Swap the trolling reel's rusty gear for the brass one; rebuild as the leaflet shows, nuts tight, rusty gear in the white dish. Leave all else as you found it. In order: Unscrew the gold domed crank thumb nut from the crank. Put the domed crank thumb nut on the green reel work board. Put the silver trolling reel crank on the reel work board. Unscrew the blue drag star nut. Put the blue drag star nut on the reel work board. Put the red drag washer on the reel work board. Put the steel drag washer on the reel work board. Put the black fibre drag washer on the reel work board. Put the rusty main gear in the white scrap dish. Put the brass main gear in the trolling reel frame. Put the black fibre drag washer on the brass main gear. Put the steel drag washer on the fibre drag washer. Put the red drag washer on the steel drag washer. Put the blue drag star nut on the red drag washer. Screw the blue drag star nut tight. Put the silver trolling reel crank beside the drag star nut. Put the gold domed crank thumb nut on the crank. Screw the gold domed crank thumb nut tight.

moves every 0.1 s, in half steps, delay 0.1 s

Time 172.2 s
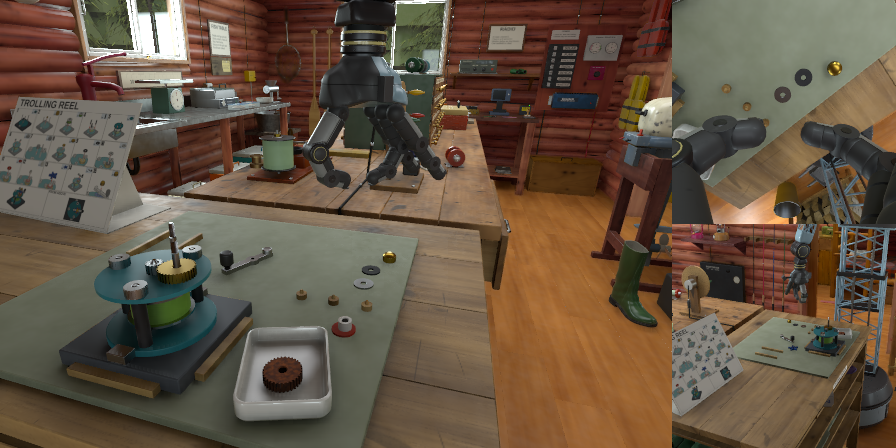C521 R508541395500600500592500539029t500472658i530623659m500525660r470625657e533364359

R529574522500548500500
R522592517500534500500
R511598508502518500500
R502586500
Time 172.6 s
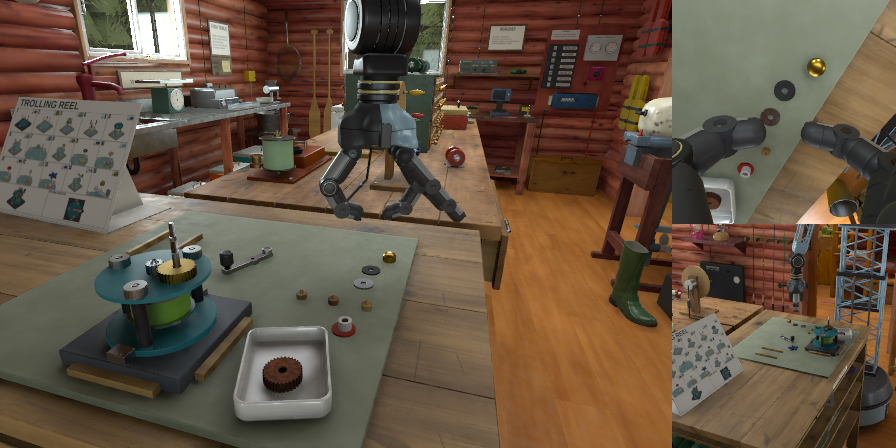C521 R514557400500600500600500507029t500472658i530623659m500525660r470625657e531376365

R500560500
R500536500
R500516500
R500504500
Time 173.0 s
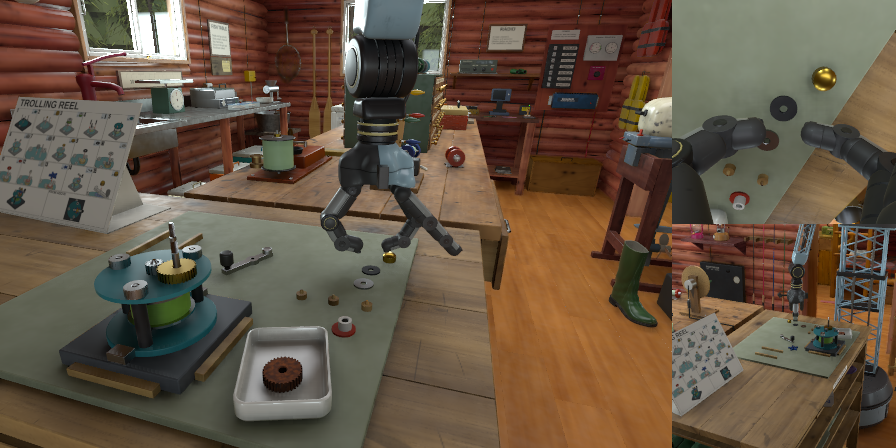C521 R514569400500600500600499506029t500472658i530623659m500525660r470625657e529389369

hold
hold
R500512500
R500524500
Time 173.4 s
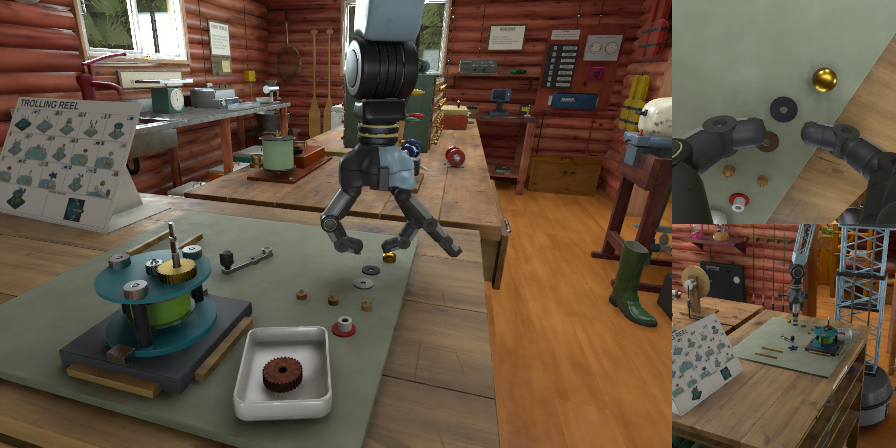C521 R514569400500600501600500507029t500472658i530623659m500525660r470625657e530389369

R502530500
R502530500
R502528500
R500524500
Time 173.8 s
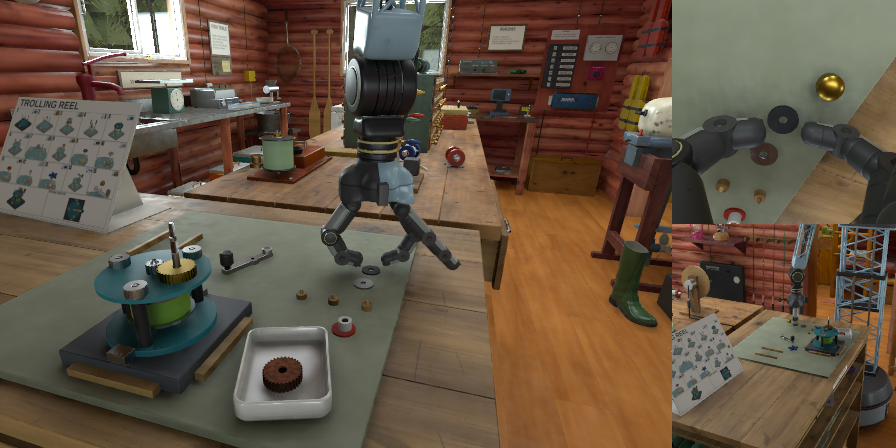C521 R514575400500600500600500507029t500472658i530623659m500525660r470625657e529395371

R500512500
hold
hold
Rt500502501i500502498m500499501
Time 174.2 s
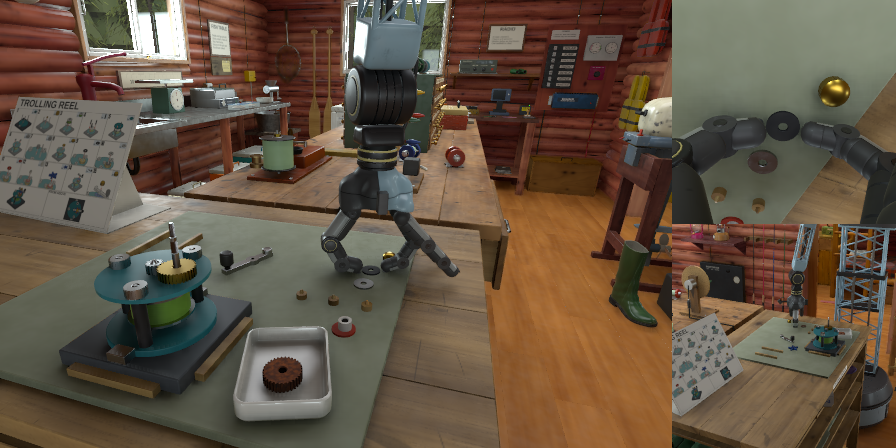C521 R515578400500600501600500507029t500472657i530623659m500525660r470625657e529397371

Rt500505501m500496501
Rt500505500
R500502500m500495500
Rt500504500m500495500
Rt500499499m500498499
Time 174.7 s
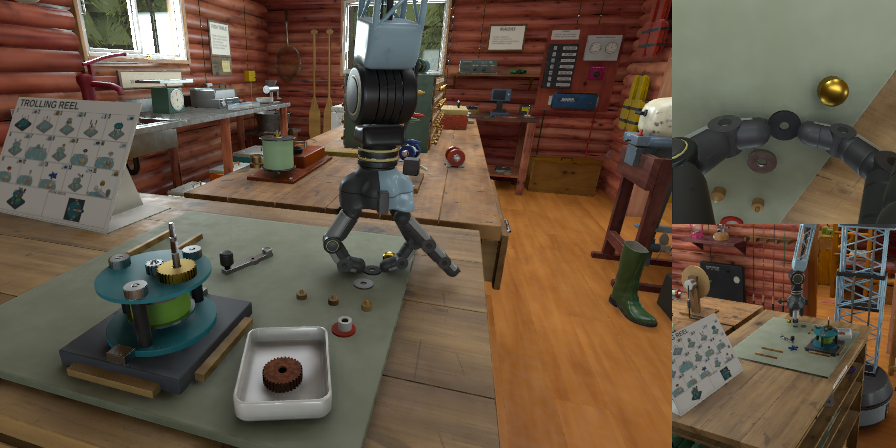C521 R515578400500600501600500507023t500476658i530622660m500523660r470625657e529397371

Rt500500499i500499500m500495498r500496503
Ri500497503r500493506
Rt500502499i500496503r500493506
Ri500497502r500492506
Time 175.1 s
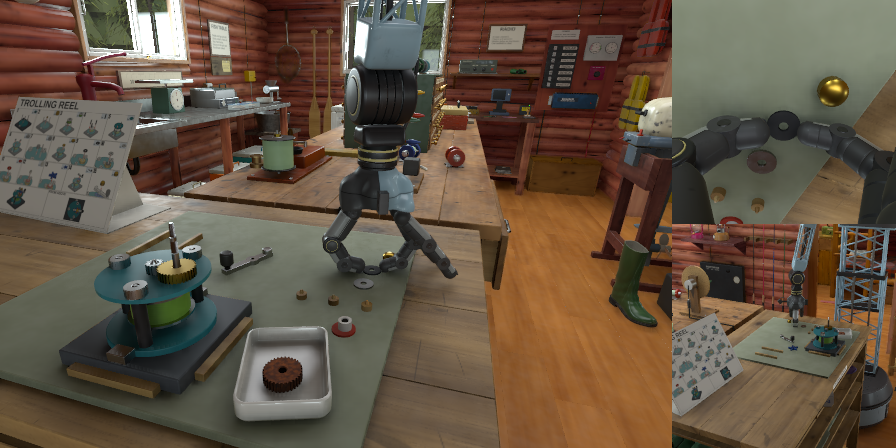C521 R515578400500600501600500507023t500475658i530618663m500522660r470620661e529397371

Rr500493505
Ri500495504r500494504
Ri500494504r500494504
R498500500i500495503r500494504
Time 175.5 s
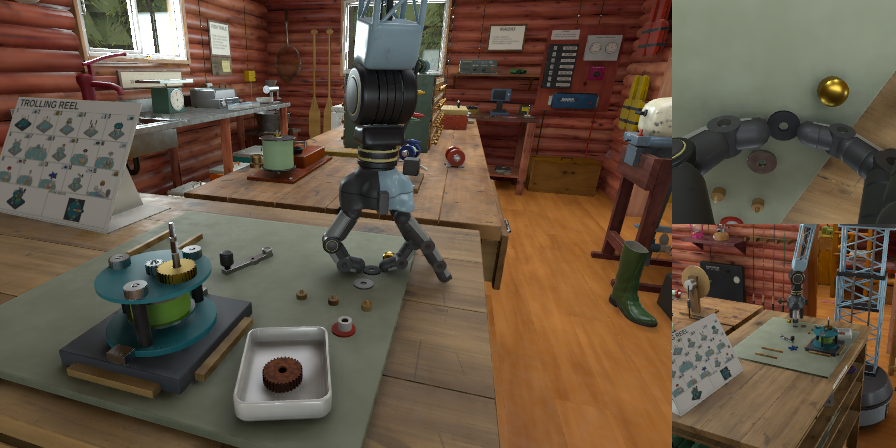C521 R515578400500600501600500507023t500475658i530614666m500522660r470612667e529397371

R498494500i500499500r500495503
R500484500i500497501r500496502
R502464500i500496502
R500444500
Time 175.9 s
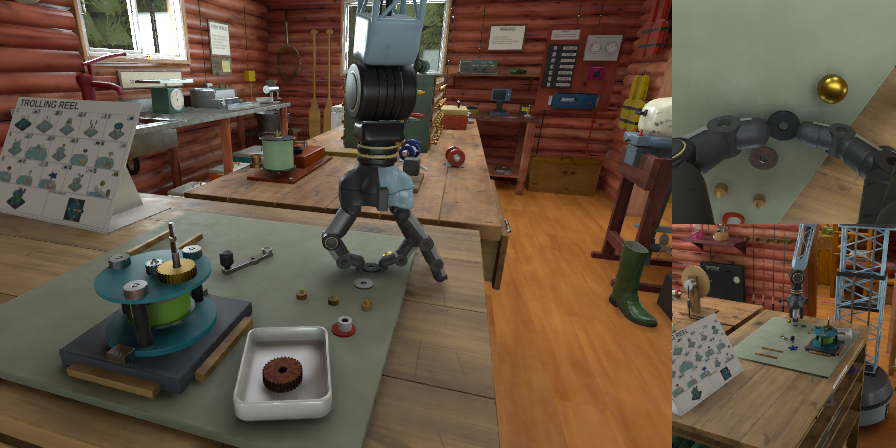C521 R515576400500600501600500507023t500475658i530608669m500522660r470606671e529396371

R498420500
R500404500
R496394497
R491394491498498500500e510410457
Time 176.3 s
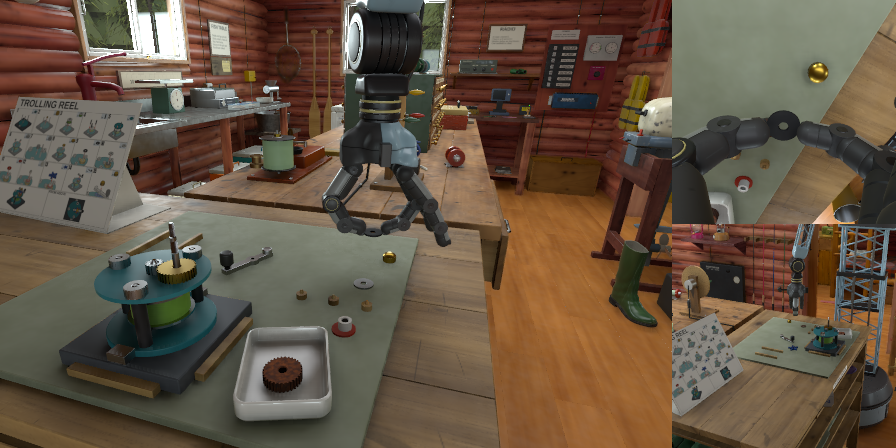C521 R514558400500600501600500506023t500475658i530606670m500522660r470605671e531381368

R475402478498496498500e504422442
R455416463500492498500e492438424
R435440448500488498500e480464412
R422464439500486498500e474488412
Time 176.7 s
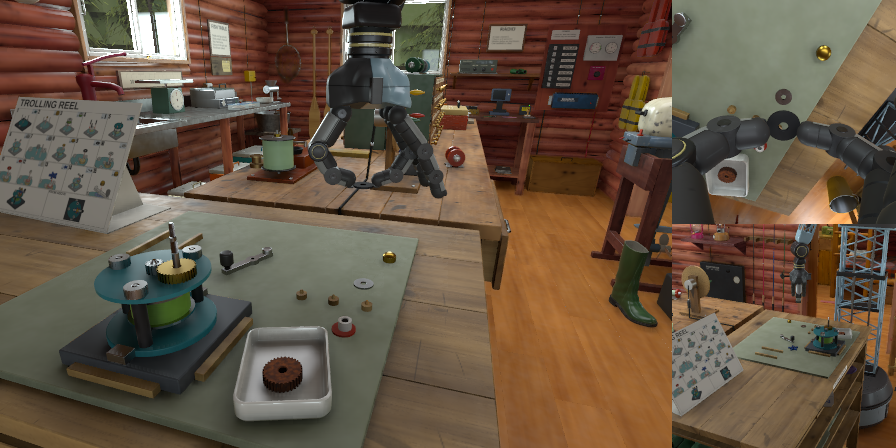C521 R508538394500600501599500510023t500475658i530606670m500522660r470605671e532364357

R418486434500484498500e472508415
R414494433500484500500e473516421
R414498433500484500500
R415498431500484500500
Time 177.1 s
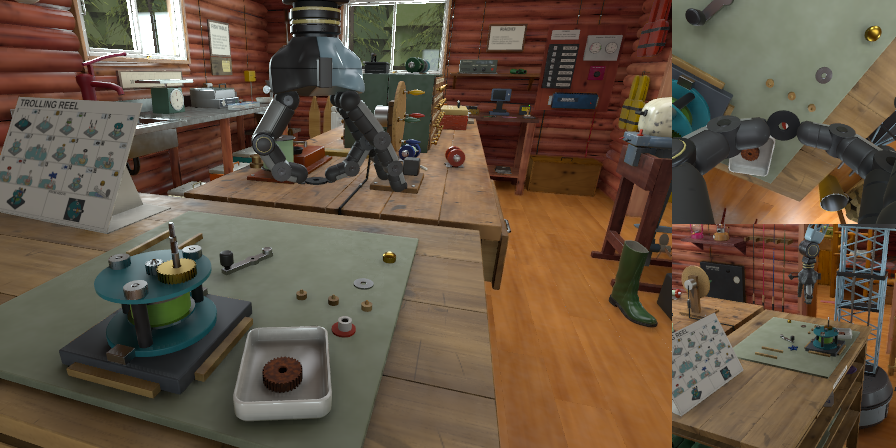C521 R490535381500600500598500522023t500475658i530606670m500522660r470605671e527364339

R415498431500484500500
R415500431500484502500
R414500433500486502500
R416498436500486502500
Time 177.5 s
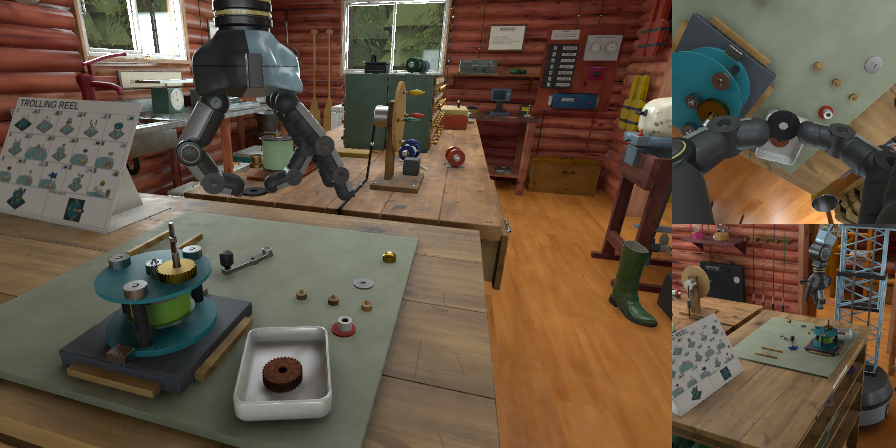C521 R472535366500600500594500533023t500475658i530606670m500522660r470605671e522370324

R422498437500486500500
R431500444500486500500
R455508463
R478516485500496502500
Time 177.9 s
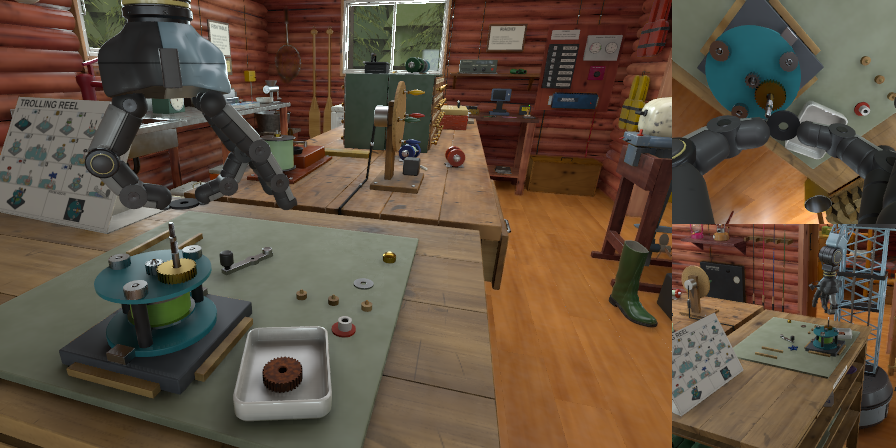C521 R456535353501600500591499542023t500475658i530606670m500522660r470605671e519377314

R494514497
hold
hold
hold
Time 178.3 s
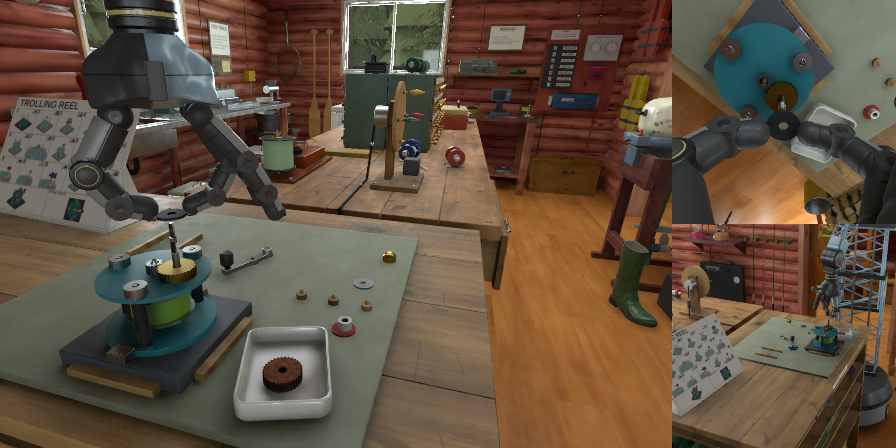C521 R454537352500600500590500543023t500475658i530606670m500522660r470605671e518380313

R500506502
R498514502
R498524500
R498528500
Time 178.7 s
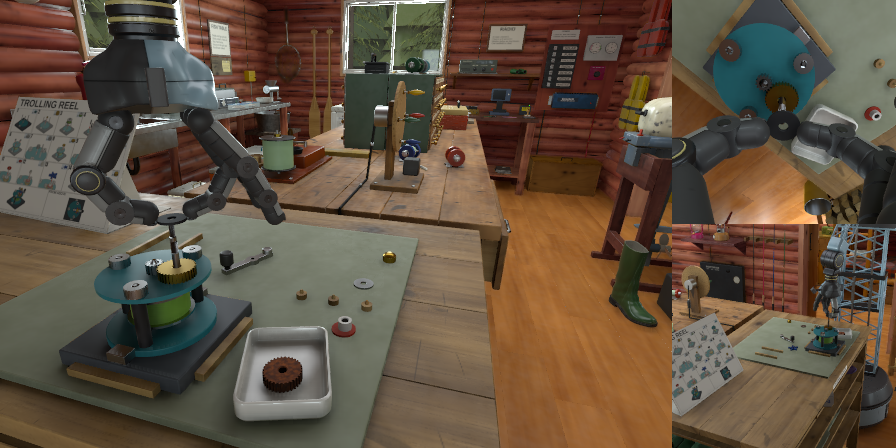C521 R454539352500600500590500543023t500475658i530606670m500522660r470605671e518381313

R500534500
R502538502
R500540500
R500538500
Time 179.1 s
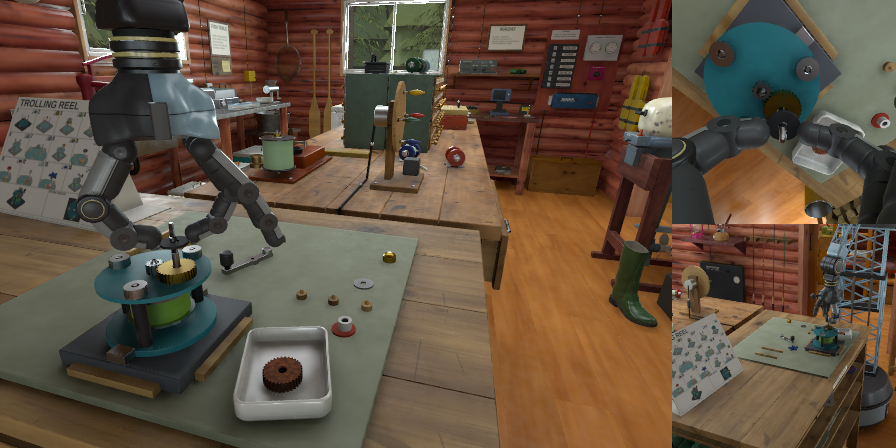C521 R454547353500600500590500543023t500475658i530606670m500522660r470605671e516386314

R500528500
R502520500
R500508500
R500502500
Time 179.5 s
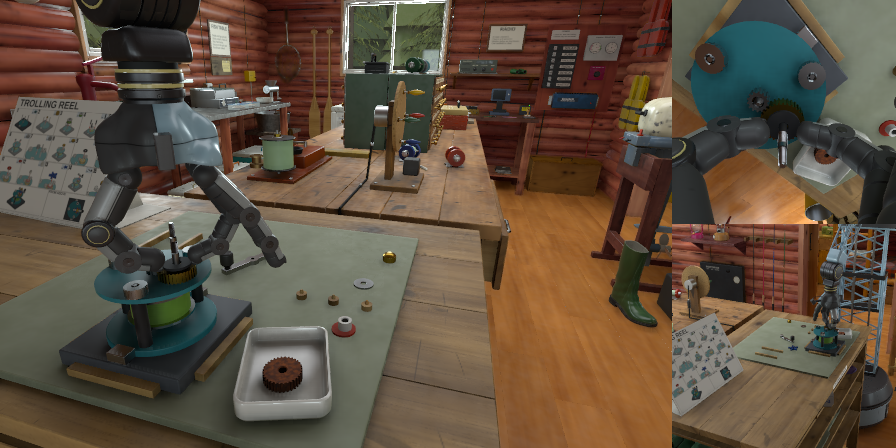C521 R454552353500600500590500543023t500475658i530606670m500522660r470605671e515392315

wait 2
Rt500501499m500498499
Rt500499500m500499500
Rm500501500
Rt500499500
Rt500498500i500502499m500503500r500502499
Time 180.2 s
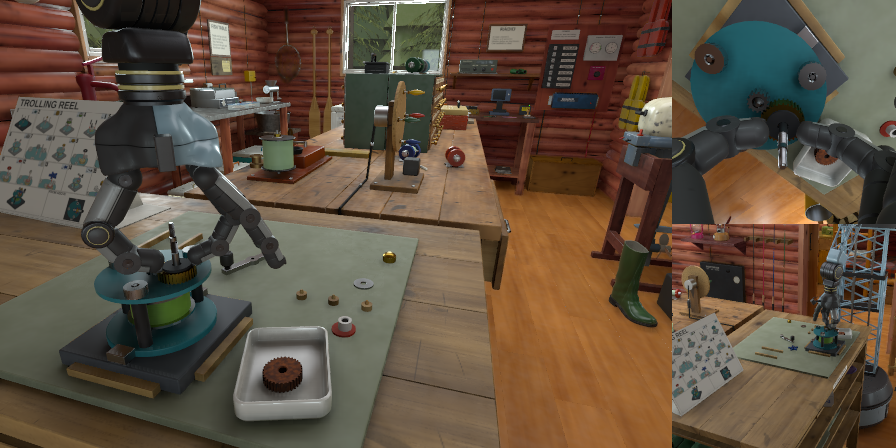C521 R454552353500600500590500543023t500475658i530606670m500521660r470605671e515392315

Ri500510494m500503500r500511493
Ri500513491r500514491
Ri500513490r500514490
R500494500i500509493r500509493
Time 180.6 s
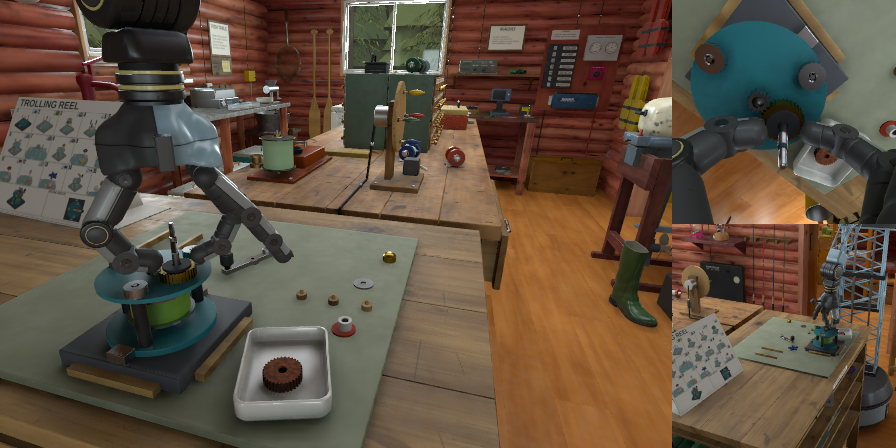C521 R454552353500600500590500543028t500473658i530616664m500525660r470617664e515392315

R500482500i500506495r500505495
R500464500i500504497r500503497
R500444500r500502498
R504434501
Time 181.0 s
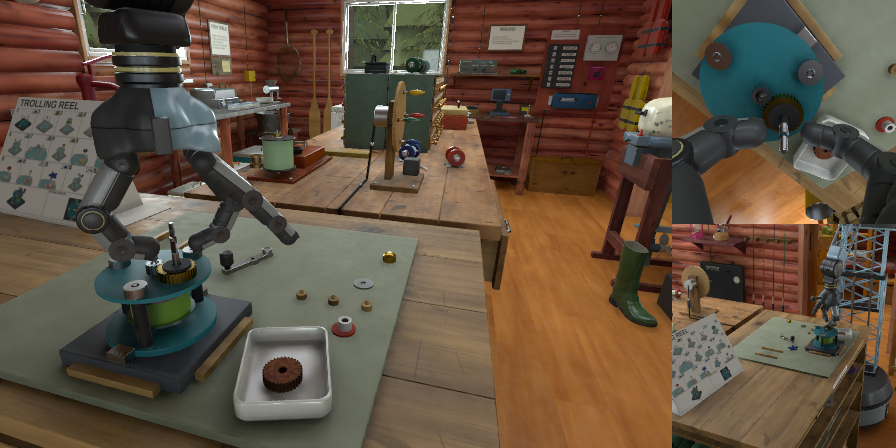C521 R454547352500600500590500543029t500473658i530625657m500525660r470623658e516389314

R504430503r500501499
R522446515500504498500
R550474533500510498500
R576498549500514500500
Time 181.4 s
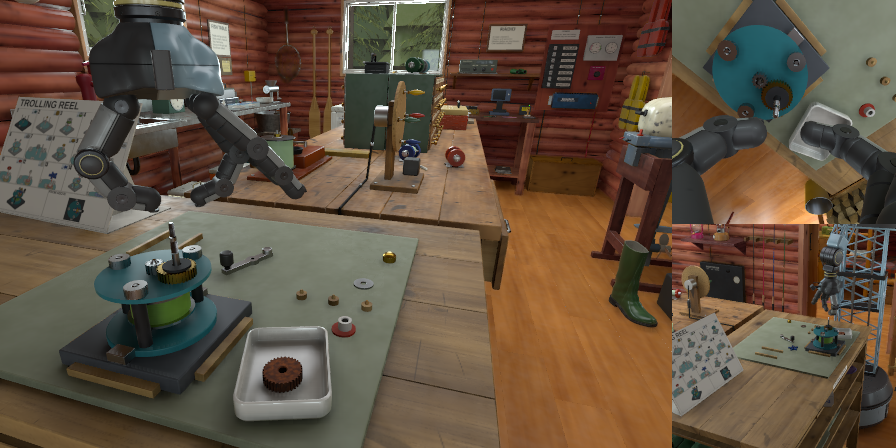C521 R457535354500600501591500541029t500473658i530625657m500525660r470624657e519377313

R585506558500516500500
R589506557498518500500
R589508557498518500500
R589508559500518498500
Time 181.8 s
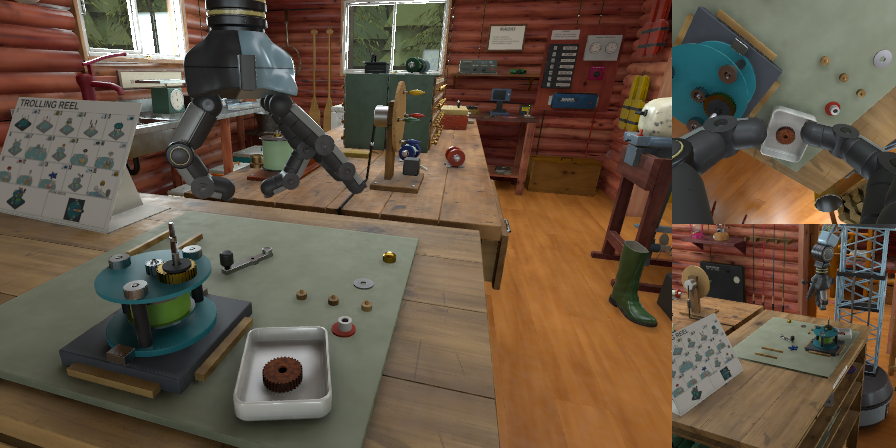C521 R475536366499600500596501529029t500473658i530625657m500525660r470624657e522370322

R589508557500516498500
R589510557500516500500
R589514557500518500500
R583526554500516500500
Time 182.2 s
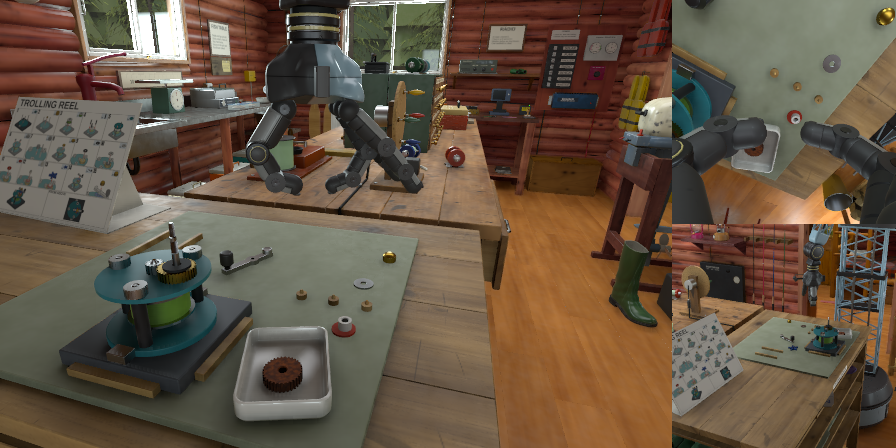C521 R494538378499600500598501517029t500473658i530625657m500525660r470624657e525365336

R574548549500514498500
R558570536498512498500
R539588526498508500500
R522596515500504500500
